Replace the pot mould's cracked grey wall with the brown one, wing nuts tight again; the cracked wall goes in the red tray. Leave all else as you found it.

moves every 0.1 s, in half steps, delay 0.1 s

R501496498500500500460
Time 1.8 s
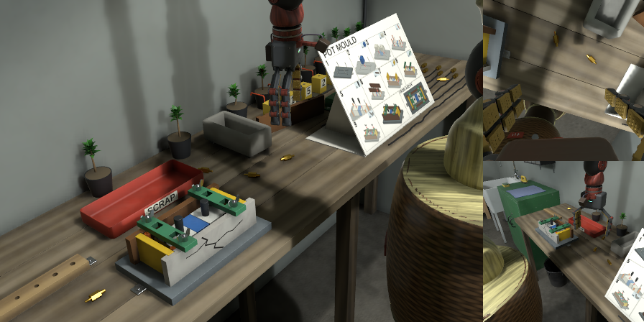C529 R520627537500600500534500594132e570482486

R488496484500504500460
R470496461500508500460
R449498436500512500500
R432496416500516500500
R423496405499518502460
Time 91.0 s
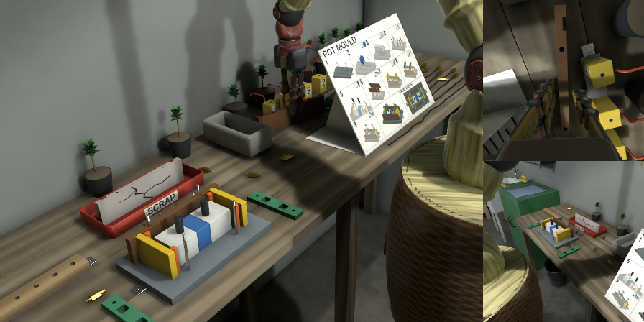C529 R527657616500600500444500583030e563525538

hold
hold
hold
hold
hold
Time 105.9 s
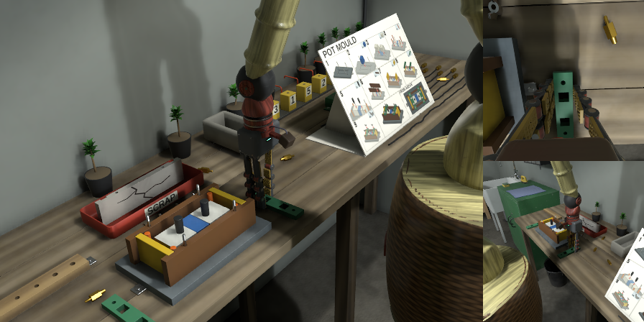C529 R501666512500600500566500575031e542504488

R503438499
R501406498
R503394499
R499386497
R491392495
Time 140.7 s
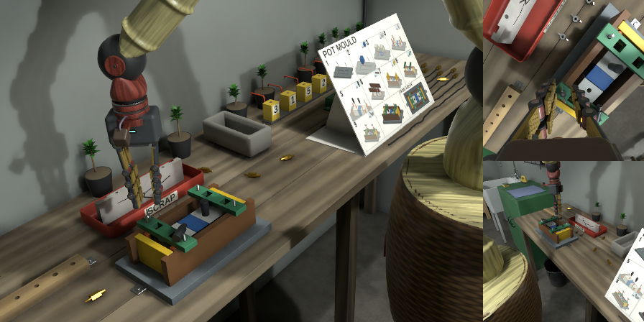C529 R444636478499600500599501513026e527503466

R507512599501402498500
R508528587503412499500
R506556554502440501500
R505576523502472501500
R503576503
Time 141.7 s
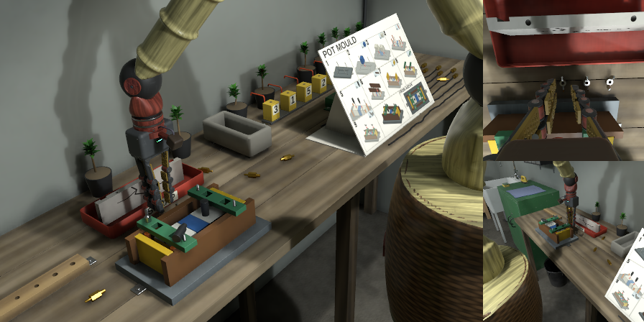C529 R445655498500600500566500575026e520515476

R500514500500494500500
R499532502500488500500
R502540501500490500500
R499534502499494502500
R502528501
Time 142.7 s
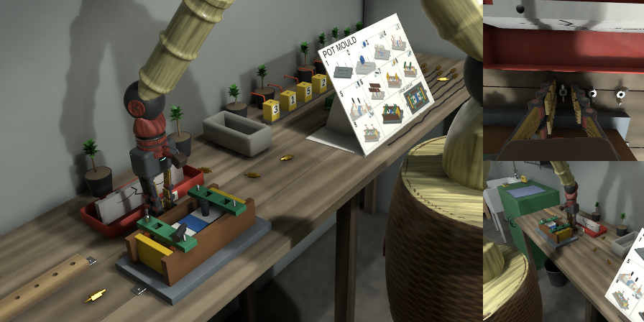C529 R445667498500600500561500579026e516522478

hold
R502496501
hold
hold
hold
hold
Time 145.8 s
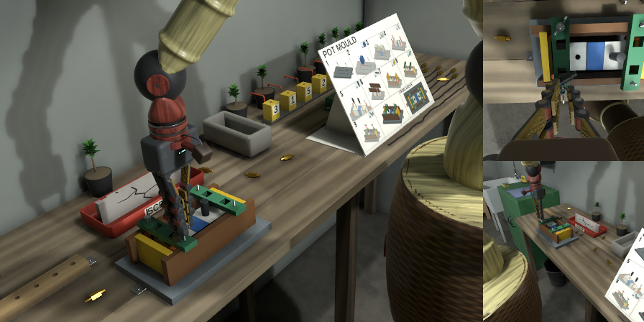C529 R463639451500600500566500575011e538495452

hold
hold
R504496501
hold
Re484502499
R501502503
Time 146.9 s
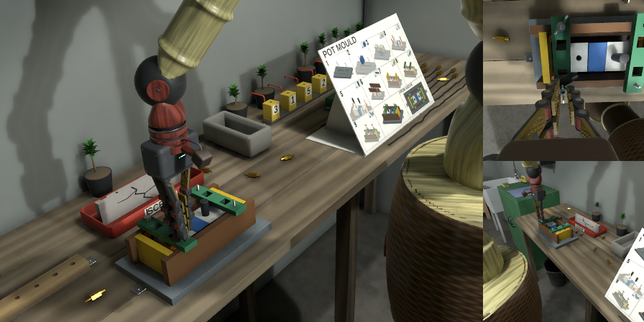C529 R463641451499600500566500575011e536496452

R502516501
hold
hold
hold
hold
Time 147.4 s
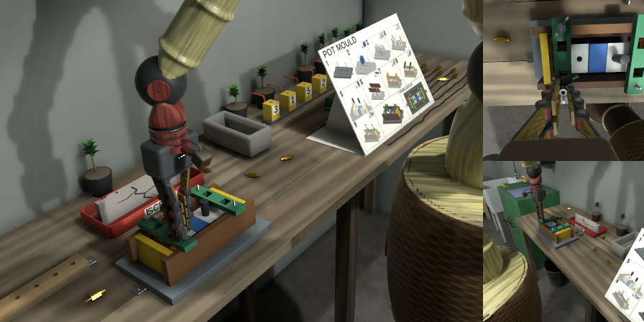C529 R462641451499600500566501575011e536496452

R508504500
R508494500
R508490500
R506488500
R506490502
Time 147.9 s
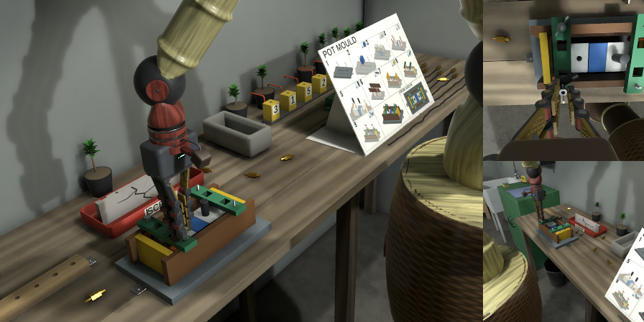C529 R463640451500600500566500575011e537496452

hold
hold
hold
R502502501
R502506501
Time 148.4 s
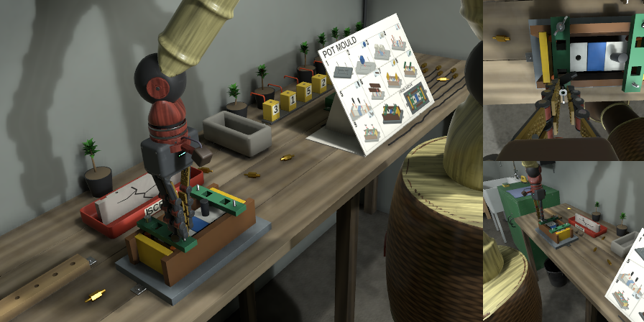C529 R463640451500600500566500575011e537495452

R502508501
R502506501
R502510501
R502514501
hold
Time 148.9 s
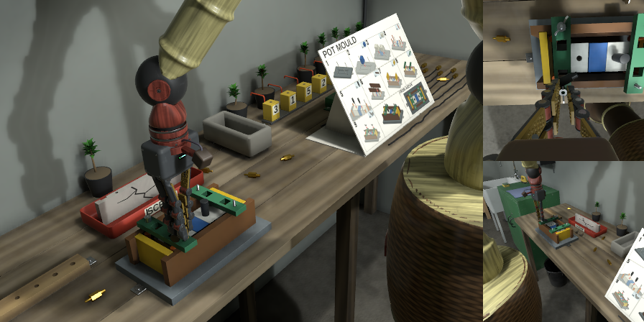C529 R462641451499600500566501575011e536496452

hold
hold
hold
hold
R511504499
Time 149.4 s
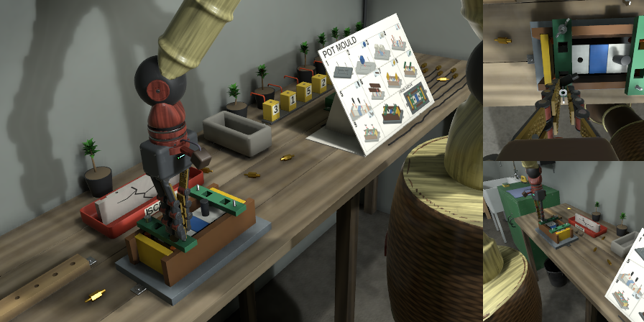C529 R462641451498600500566501575011e536496452

R511494499
R508490500
R504488501
hold
hold
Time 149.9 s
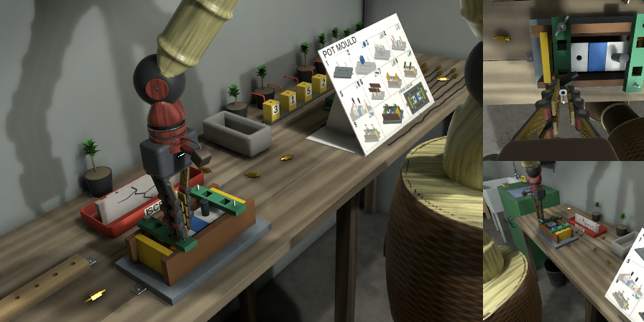C529 R463639451500600500566500575011e537495452

hold
hold
R502502501
R504506501
R504508501
R504508501
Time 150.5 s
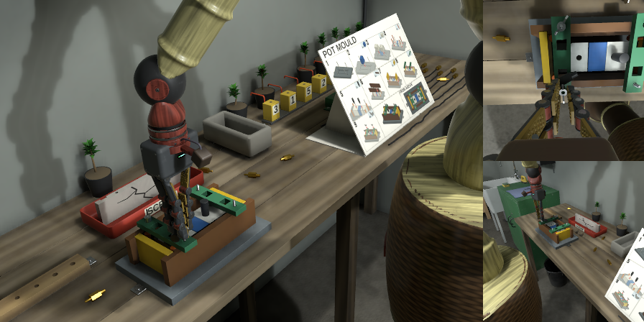C529 R463641451500600500566500575011e536496452

R504510501
R504514501
hold
hold
hold
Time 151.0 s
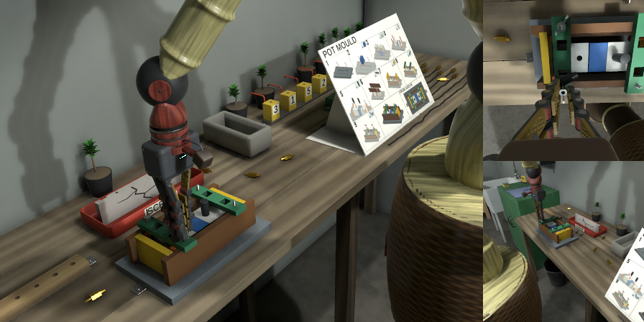C529 R463641451499600500566501575011e536496452

hold
R506504500
R506494500
R506490502
R506488502
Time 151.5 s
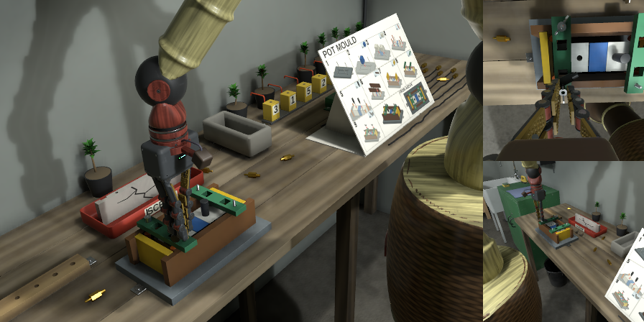C529 R463640451500600500566500575011e536496452

R506490502
hold
hold
hold
R499502502
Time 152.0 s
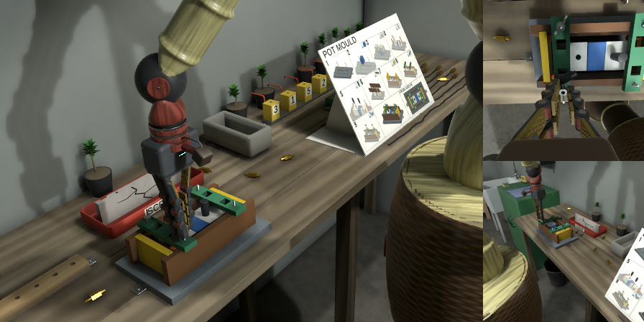C529 R463640451500600500566500575011e537495452

R499506504
R501508503
R502506501
R504510501
R504514501
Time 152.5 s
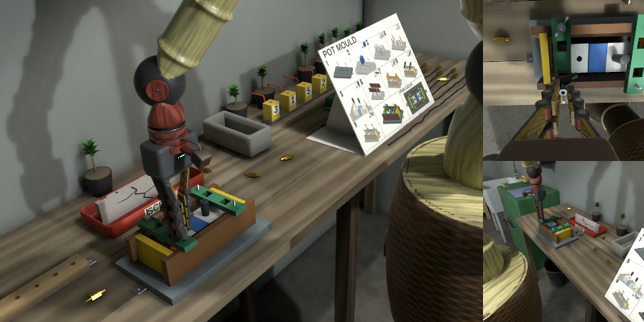C529 R463641451499600500566500575011e536496452

hold
R504514501
hold
hold
hold
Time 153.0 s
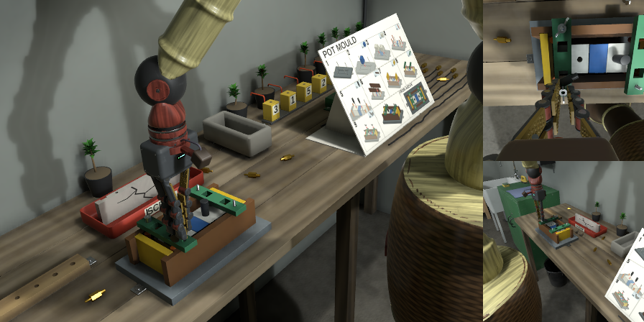C529 R462641451499600500566501575011e536496452

hold
R506504500
R506494500
R506490500
R506488502
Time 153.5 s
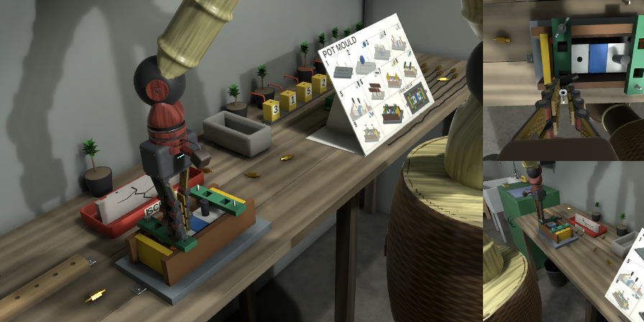C529 R462640451500600500566500575011e536496452

hold
hold
hold
hold
R500502500
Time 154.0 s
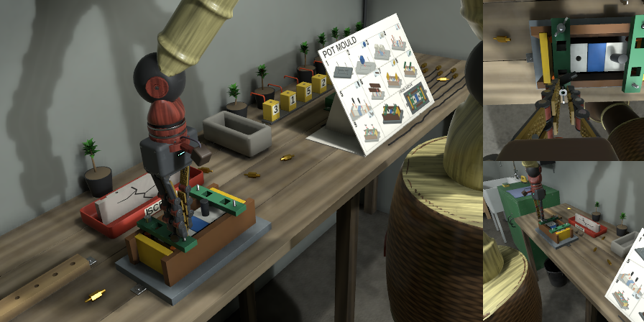C529 R463639451500600500566500575011e537495452

R499506502
R499508502
R501508503
R504510501
R504514501
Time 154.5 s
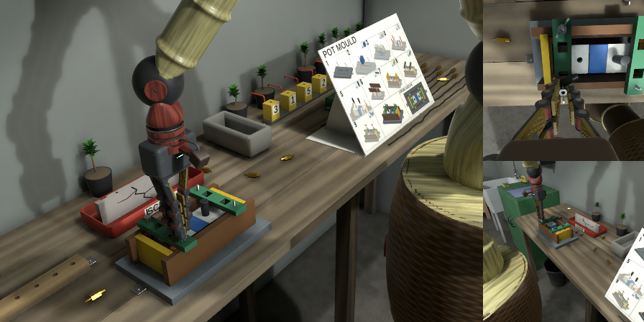C529 R462641451499600500566500575011e536496452

hold
R502514501
hold
hold
hold
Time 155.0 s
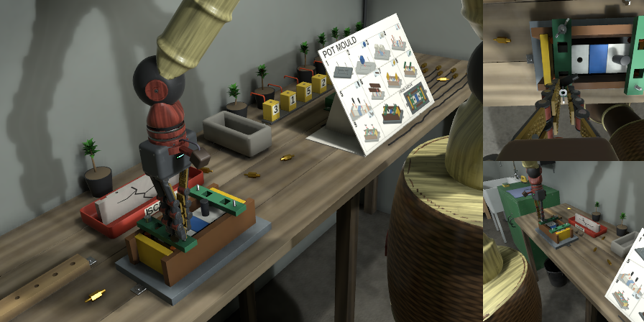C529 R462641451499600500566500575011e535497452

hold
R506504500
R506494500
R506490500
hold
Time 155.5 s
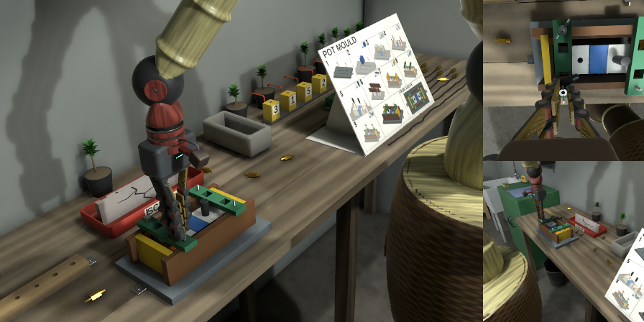C529 R462640451500600500566500575011e536496452

hold
hold
hold
R502496501
hold
R503500503
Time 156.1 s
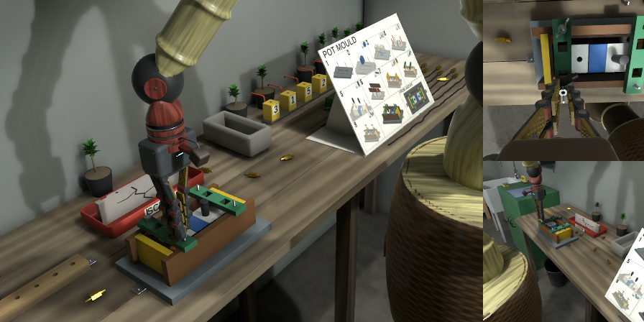C529 R462640451500600500566500575011e536496452

R505504504
R507508504
R504506501
R504510501
R504512501
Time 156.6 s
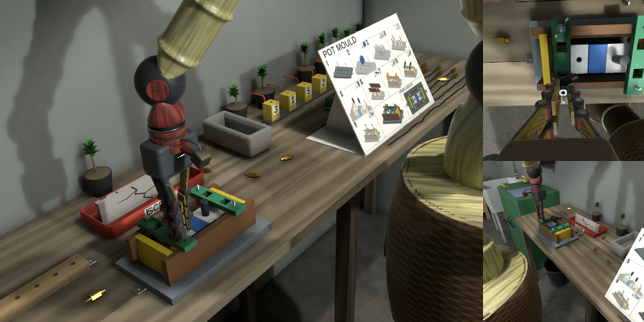C529 R462641452499600500566501575011e536496452

hold
hold
hold
hold
R506502500
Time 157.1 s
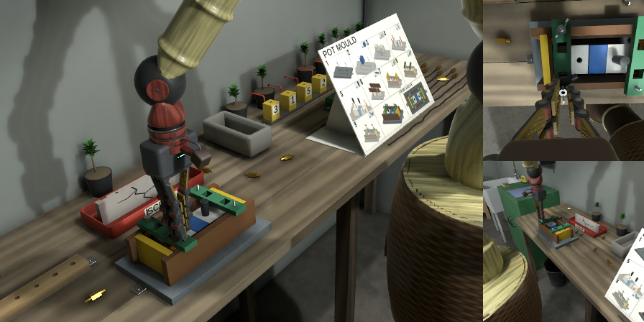C529 R462641452499600500566501575011e536496452

R506492500
R506488502
R504488501
hold
R504494501
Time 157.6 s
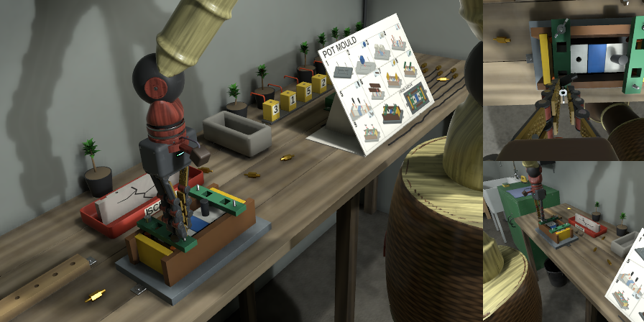C529 R462639452500600500566500575011e537496452

hold
hold
R504498499
R507498498
R507500498
R504500499
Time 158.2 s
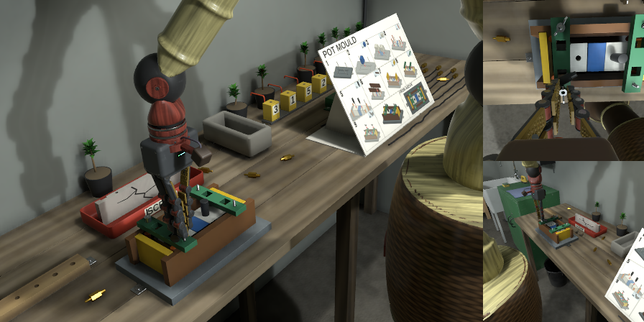C529 R463640451500600500566500575011e537495452

hold
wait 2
R502498501
R502500501
R502502501
R503502503
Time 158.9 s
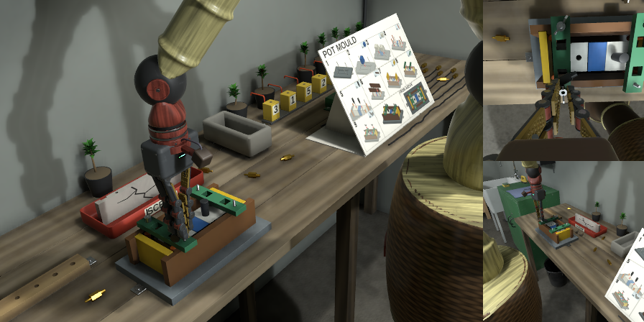C529 R463641451500600500566500575011e536496452

R503502503
R504504501
hold
hold
hold
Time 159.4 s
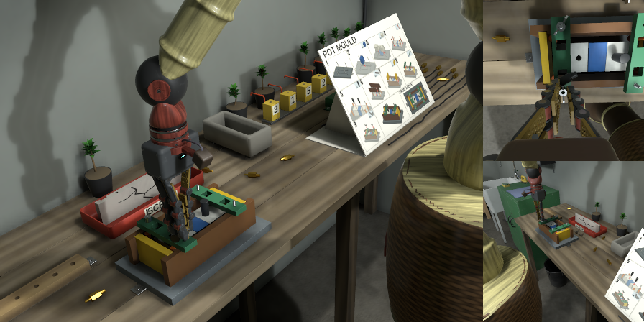C529 R463641451499600500566500575011e536496452

hold
R506502502
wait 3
R508502502
hold
R506502502
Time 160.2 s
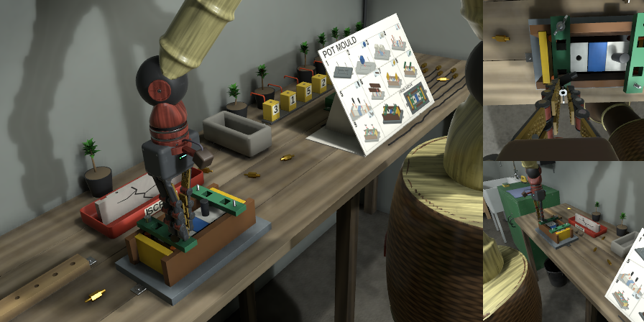C529 R463641451499600500566501575011e537496452

hold
hold
R504502501499500497500
R504502501499500496500
R504502501500500494500
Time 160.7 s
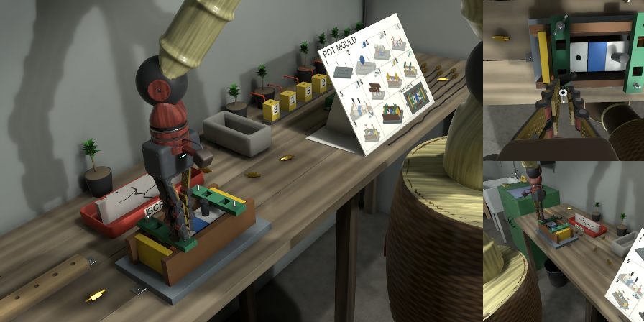C529 R463641451500600500566500575011e536496452

R504502501498500493500
R504502501498500493500
R504502501498500493500
hold
R504502501499500496500
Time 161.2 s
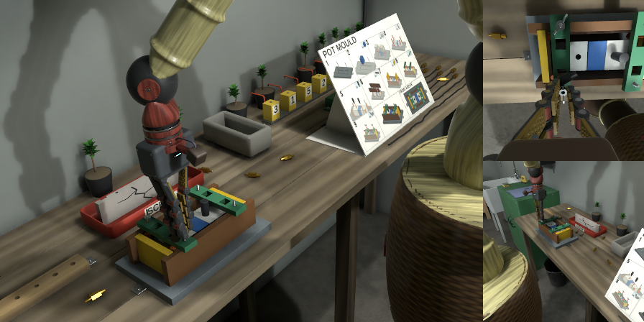C529 R463640451505600498566498575011e534497453

R504502501499500496500
hold
R504504501
hold
hold
R504494501
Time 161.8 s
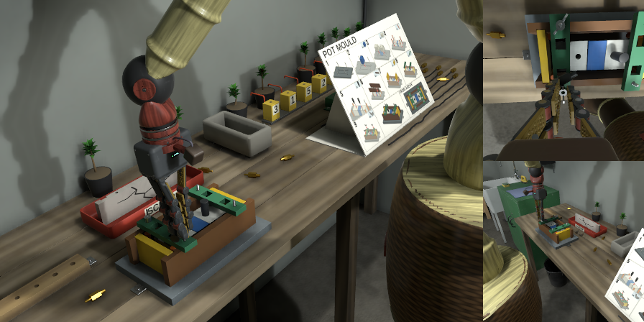C529 R463640451507600498566497575011e533498453

R506482502
R510468509
R521460521
R539470542
R554486561
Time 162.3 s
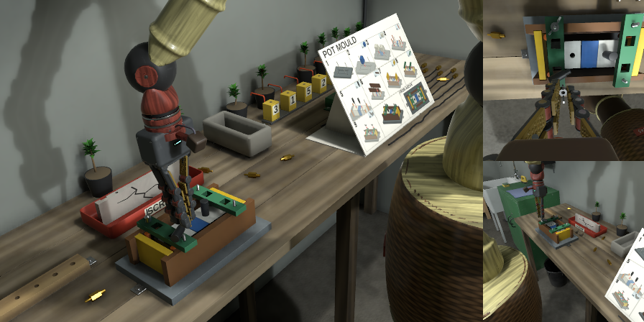C529 R468634457507600498566497575011e539493455

R563498572
R563498572
R564498570501500498500
R559500567
R545508552
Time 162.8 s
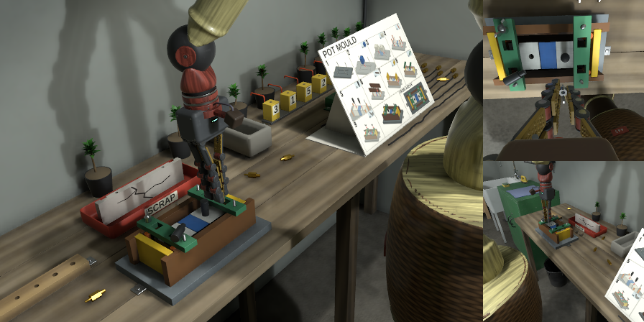C529 R483635475507600497566497575011e548489463

R530516532
R516518516
R507512504
R502504501
R502500501
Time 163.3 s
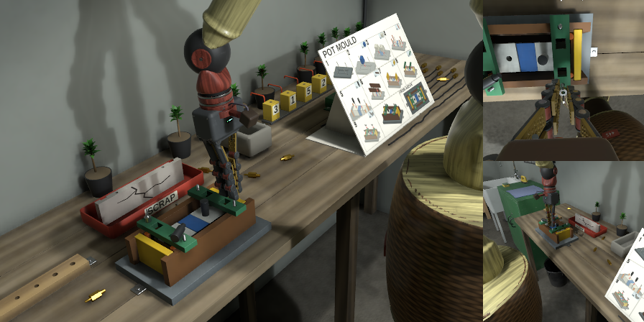C529 R486639477508600498566496575011e547490465

hold
R504498501
hold
hold
R500502500
R500508500
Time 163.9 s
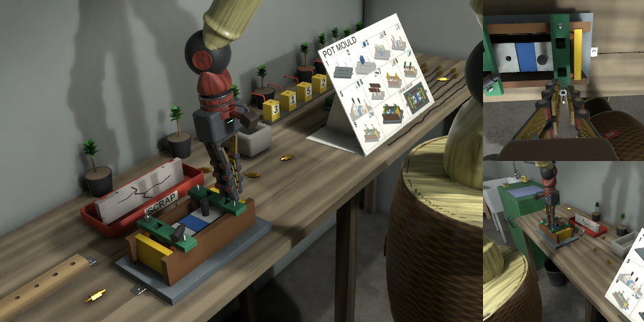C529 R486639477508600498566497575011e547490465

R502510501
R502508501
R504508501
R504508501
hold
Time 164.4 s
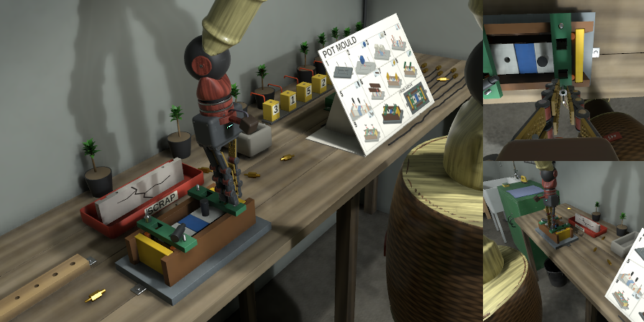C529 R486641477507600498566497575011e545491465

hold
hold
R504506501
R506504502
hold
hold
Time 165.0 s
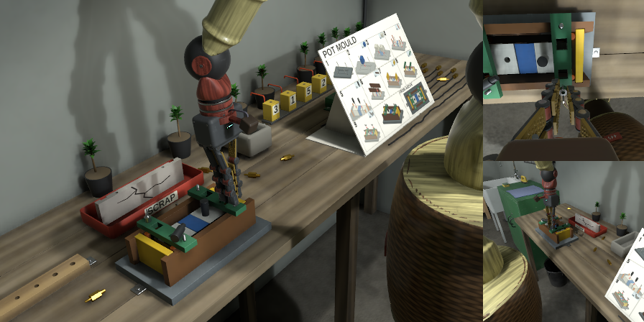C529 R485641477508600498566497575011e545491465

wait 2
R504504501
hold
R502504501501500503500
hold
R504506501501500504500
R504506501501500504500
R504506501501500504500
